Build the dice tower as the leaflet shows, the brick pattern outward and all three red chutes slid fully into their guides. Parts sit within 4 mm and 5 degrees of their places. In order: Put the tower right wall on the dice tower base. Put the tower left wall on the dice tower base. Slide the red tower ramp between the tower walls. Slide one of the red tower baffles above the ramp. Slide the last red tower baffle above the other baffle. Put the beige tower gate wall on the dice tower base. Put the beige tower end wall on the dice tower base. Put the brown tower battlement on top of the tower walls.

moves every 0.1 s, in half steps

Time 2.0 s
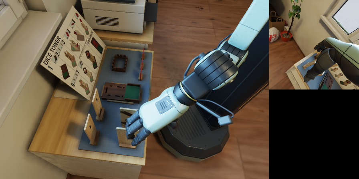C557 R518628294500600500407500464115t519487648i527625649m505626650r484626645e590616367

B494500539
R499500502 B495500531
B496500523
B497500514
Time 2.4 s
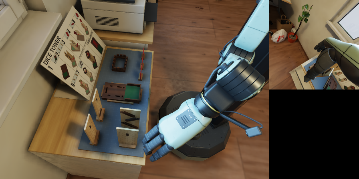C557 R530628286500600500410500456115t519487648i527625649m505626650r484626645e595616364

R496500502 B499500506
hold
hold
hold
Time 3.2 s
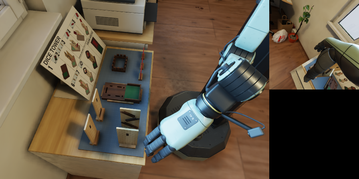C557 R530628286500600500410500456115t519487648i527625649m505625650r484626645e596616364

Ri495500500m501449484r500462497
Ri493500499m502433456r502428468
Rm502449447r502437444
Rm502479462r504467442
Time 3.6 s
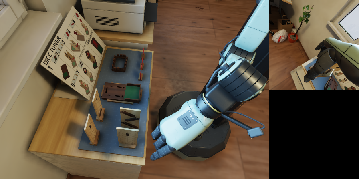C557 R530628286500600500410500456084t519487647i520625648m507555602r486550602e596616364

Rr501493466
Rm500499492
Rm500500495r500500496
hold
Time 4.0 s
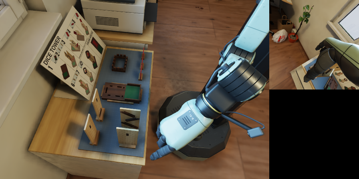C557 R530628286500600500410500456083t520487647i520625648m508553590r486548580e596616364

hold
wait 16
R490504524491504499500t500503501i500497501
R478506550483510497500t500502501i500493502
R467510576474516496500t500504501
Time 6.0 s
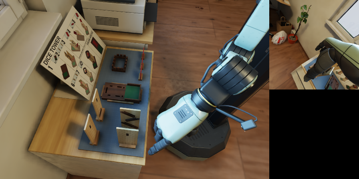C557 R527629291501600494409499459079t520489648i520622649m508553590r486549580e597617369

R459512592470518496500t500504501i500495501
R459514597470520496500t500507500i500495500
R462514592470520496500
R463516587472518497500
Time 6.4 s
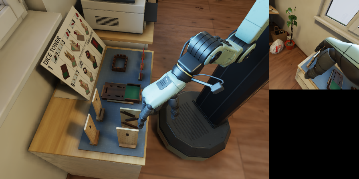C557 R519631310503596471404495473068t520496649i520614650m508553590r486549580e607620384

R462514585472518497500
R463514583472518497500
R463522583472520497500
R461534582470522496500t499500500
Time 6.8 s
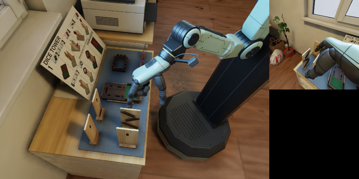C557 R510635328501586450401494488067t520497648i520614650m508553590r486549580e616620389

R463548569468520494500
R465560549470520496500
R471574524474518496500
R475584506476518497500
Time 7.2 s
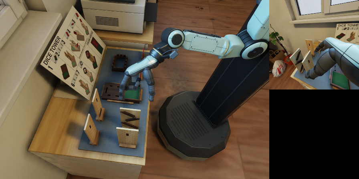C557 R502647338496572431400497503067t519497648i520614650m508553590r486549580e620620388

R481576493480514497500
R488558488489510498500
R494536491496506500500
R499516494
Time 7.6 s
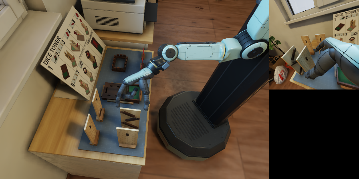C557 R499659336491565424401500511067t519497648i520614650m508553590r486549580e620620388

R500504496500500500500
R501502498
hold
hold
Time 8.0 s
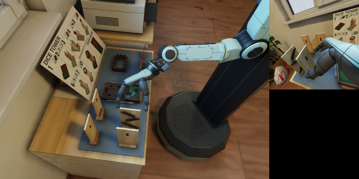C557 R499660336491564424401500511067t519497648i520614650m508553590r486548580e619620388

R497512489t500504500i499497500
R496526476t500503500i499498500
R496534472t501508501i500493501m500500498r500500499
R496534472t500502500i500498500m500500499r500500501
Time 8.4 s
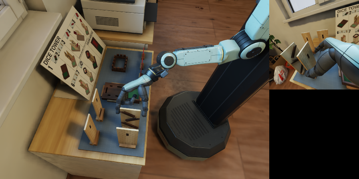C557 R498666331491565424401500511060t520503649i519609650m508553589r486549579e618620388

R497530475t500504500i500497500r500500501
R497522482t500509500i500492500m500500498r500500498
R499512490t500499500i500501500m500500501r500500499
R500504496r500500501
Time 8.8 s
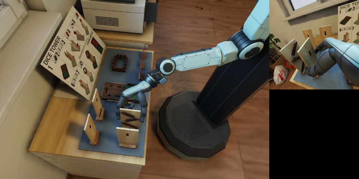C557 R497670328491564424401500511055t519506649i519607650m508553589r487548579e615620388

Rr500500501
hold
Rt500502500i500499500
Rt500506500i500496500
Rt500509500i500492500
Rt500505500i500491500
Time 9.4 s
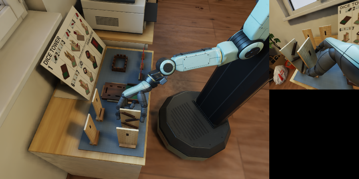C557 R497670328491565424401500511052t520508649i519606650m508553590r486549579e615620388

Rt500499500i500501500
Rt500506500i501495500m500500499r500500499
Rt500515500i501488500m500500496r500500496
Rt501521499i502481499
Rm500500496r500500496
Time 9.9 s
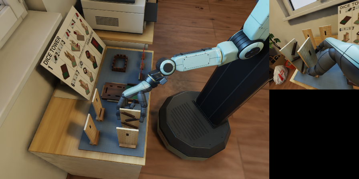C557 R498670328491565424401500511049t519510649i520604650m508553586r487549576e616620388

Rt501520498i501479499m500500496r500500497
Rm500500496r500500497
R500500500m500500496r500501497
Rm500500496r500501497
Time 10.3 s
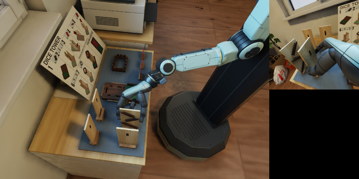C557 R497670328491565424401500511049t519510649i519603650m508553581r487549572e616620388

R500498500
R500476500m500500497r500501497
R499454502
R499448506m500501497r500501498
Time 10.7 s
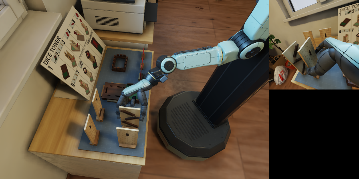C557 R497665328491565424401500511049t519510649i519603650m508553578r486550569e616620388

R495454516
R488468530498500499500
R481482550
R474492573
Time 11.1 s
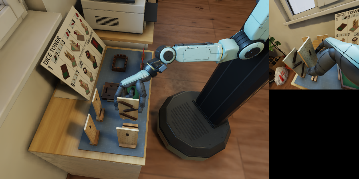C557 R495658335491564424401500512049t519510649i519603650m508554576r486551568e616620388

R469496592
R465498603
R463500606
R464500607500500500500
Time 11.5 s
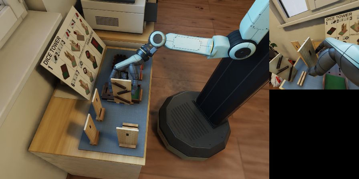C557 R488657356491564423401500511049t519510649i519603650m508554575r486551568e608620388

R464500605
R467504595
R472510579
R480516558
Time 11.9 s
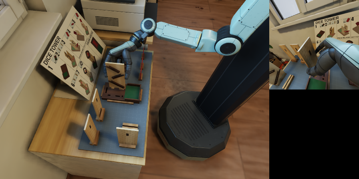C557 R480658377491563423401500511049t519510649i519603650m508554575r486551568e597619393

R486522538
R493526524
R495524516
R496516510
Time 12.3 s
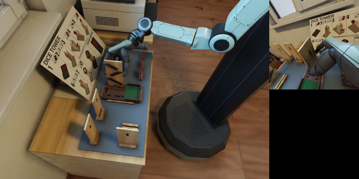C557 R478663384491563423401500511049t519510649i519603650m508554575r486551568e592618395

R498506503
R500502500
hold
hold
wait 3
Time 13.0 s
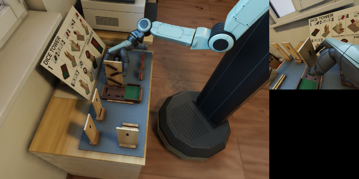C557 R478664384491564423401500511049t519510649i519603650m508554575r486551568e592618395

R500500500499500502500
R500502500
R500502500497500501500
R500502500
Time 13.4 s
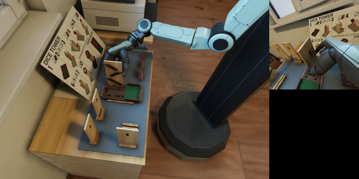C557 R478665384491563423401500511049t519510649i519603650m508554575r486551568e592618396

R500504500
R500508500
R500510500
R500512500
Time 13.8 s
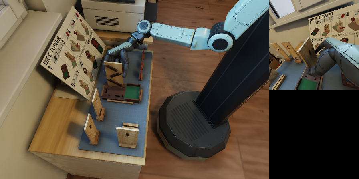C557 R478667384491563422401500511049t519510649i519603650m508554575r486551568e591618396

R500512500
R500510500
R503508499
hold
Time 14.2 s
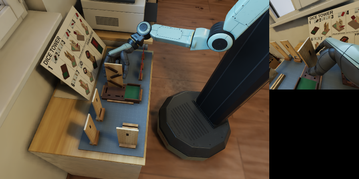C557 R478669384491562422401499511049t519510649i519603650m508554575r486551568e591618396

R500502500
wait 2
Rt500511500i502489500
Rt500501500i500499500
Rt500499500i500501500
hold
Rt500499500i500501500
hold
Rt500496500i500504500
Rt500493500i500507500m500499506r500498505
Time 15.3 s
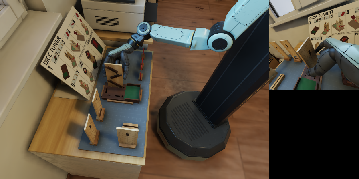C557 R478669384491563423401500511054t520507649i519607650m508554575r486551568e591618396

Ri500505500m500499507r500497507
Rt500497500i500501500m500500507r500498508
Rm500500507r500500506
Rm500500507r500500504
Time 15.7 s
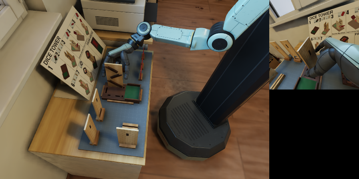C557 R478669384491563423401500511062t520501649i519611650m508553584r487548577e591618396

Rr500500503
hold
hold
R505480515t500497500i500503500
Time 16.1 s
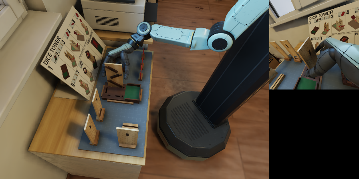C557 R478668384491563422401500511062t520501649i519611650m508553589r487548580e591618396

R510460530502500501500t500496500i500504500
R518446532504500500500
R526440526510500499500
R533436511517500499500
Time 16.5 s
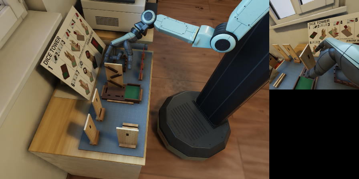C557 R483656391490567427401499512068t520497649i519615650m508553589r487548580e595618395

R540436496521500496500
R544434485526498495500
R548432480529498495500
R540440469529498495500
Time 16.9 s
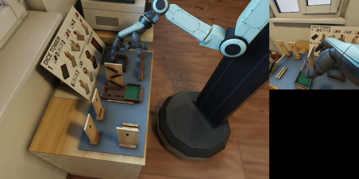C557 R493642388492581442401499512068t520497649i519615650m508553589r487548580e604620391

R528454454528498496500
R516470439528498496500
R506484429528500496500
R500490425525500497500
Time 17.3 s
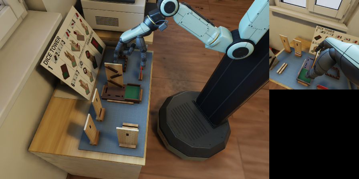C557 R496637375494592461401499512068t520497649i519615650m508553589r487548580e608620388

R498494423524498496500
R496496422524498496500
R496498422524500499500
R496498422525500497500
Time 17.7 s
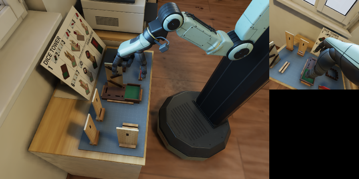C557 R495637359497598480401499512068t520497649i519615650m508553589r487548580e605620386

R495498420525498497500
R495498417525498497500
R495498412526500495500
R496498408529500495500
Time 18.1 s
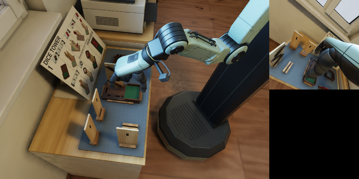C557 R495636341500600501401499512068t520497649i519615650m508553589r487548580e595618379

R495498401531498496500
R494498391534498495500
R494498388535500496500
R494498395534500495500
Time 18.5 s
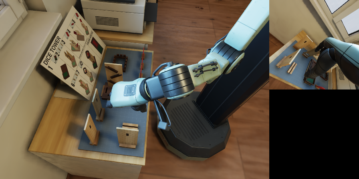C557 R494636319503596527401499512068t520497649i519615650m508553589r487548580e583612361

R496496404531500496500
R496486415531500496500
R498474426534498495500
R501458442534498495500
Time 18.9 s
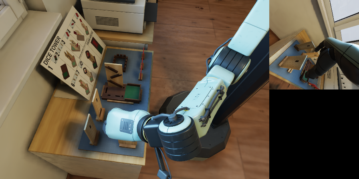C557 R493631302506586551401500512068t520497649i519615650m508553589r487548580e574601341

R502446454534500495500
R502446471528500496500
R502456485520500498500
R502474497513500498500
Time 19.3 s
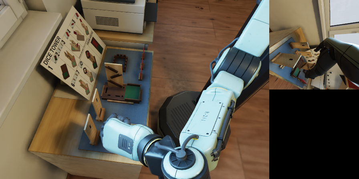C557 R494620297508574567401500512068t520497649i519615650m508553589r487548580e569590328

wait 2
R498500499
hold
R500506500e502508501
R500520500e502522501
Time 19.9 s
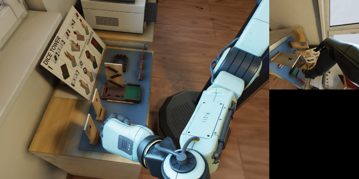C557 R494620297508573568401500512068t520497649i519615650m508553589r487548580e569589327

R500534500e502536501
R500544500e502544501
R500554500e501546503
R500554500e501546503
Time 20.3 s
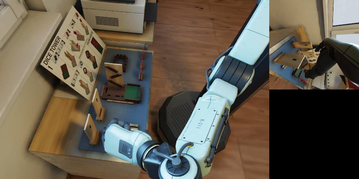C557 R494630297508573568401500512068t520497649i519615650m508553589r487548580e569598327

R500548500e502544501
R500542500e502544501
R500540500e502544501
R500542500e502544501
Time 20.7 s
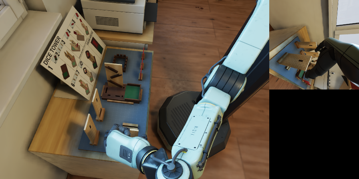C557 R494640297508573568401500512068t520497649i519615650m508553589r487548580e569608327

R500542500e502544501
R500534500e500542500
R500518500e500530500
hold
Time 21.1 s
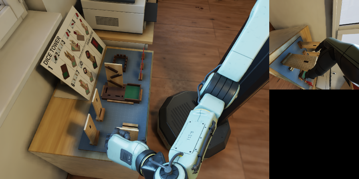C557 R494648297508573568401500512068t520497649i519615650m508553589r487548580e569616327

hold
hold
hold
R501520517t500502500i500499500
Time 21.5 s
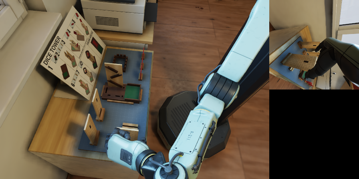C557 R494648297508573568401500512068t520497649i519615650m508553589r487548580e569616327

R504538531t500505500i500495500
R504542535t500504501i500496501
R503534530t500510501i501490501m500500498r500501497
R503522518t499501500i500499500m500500501r500501500
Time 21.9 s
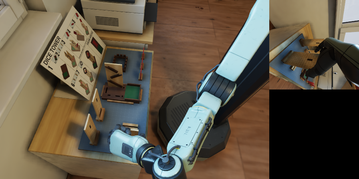C557 R495656304508573568401500512059t520503649i519609651m508553589r486548579e571622333

R501510506t500505500i501496500m500500499r500500499
Rt500497499i500504499m500500501r500499502
Rt500503500i500497500r500499500
R499500502t500499499i500501499r500500501
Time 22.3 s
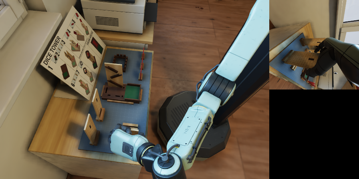C557 R495657305508573568401500512055t520506649i520607650m508553589r487548579e572623334

Rt500503500i500497500
Rt500504500i500496500
Rt500505500i500495500
Rt500499500i500496500
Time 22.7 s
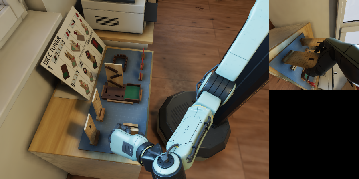C557 R495657305508573568401500512052t520508649i520604650m508553589r487548580e572623334

Rt500506500i500494500m500500499r500500499
Rt500515500i500487500m500500496r500500496
Rt501523499i502481499
Rm500500496r500500496
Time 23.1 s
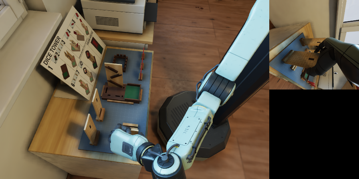C557 R495657305508573568401500512049t520510649i520603650m508553586r487548576e572623334

Rt501522498i502478498m500500496r500500497
Rm500500496r500500497
Rm500500496r500501497
hold
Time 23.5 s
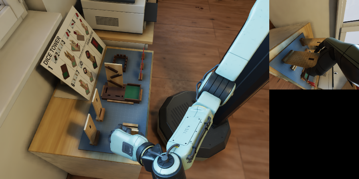C557 R495657305508573568401500512049t520510649i520602650m508553580r486549572e572623334

R500496500m500500497r500501497
R500474500m500500497r500501497
R502452501
R500446507m500501497r500501498
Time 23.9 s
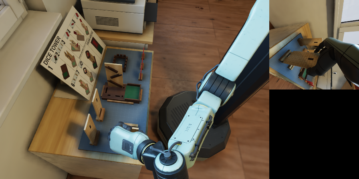C557 R495650305508573568401500512049t520509649i520602650m508553577r486550569e571622333

R498452518500500500500
R495468535
R494482552
R489492578
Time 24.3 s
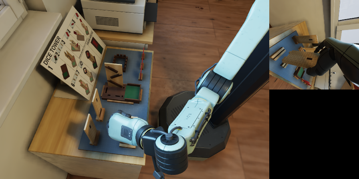C557 R494644314508574567401500511050t520509649i520602650m508554575r486551568e571625337

R488496600
R485498613
R481498615
R473502613
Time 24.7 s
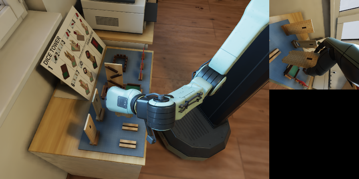C557 R489643339508574567401500512050t520509649i520602650m508554575r486551568e573633351

R465504610
R456506602
R450510593
R455516573
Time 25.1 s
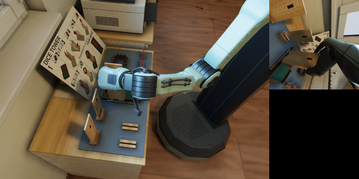C557 R479645361508574567401501512050t520509649i520602650m508554575r486551568e572636362

R467522550
R480526528
R492526514
R499518506
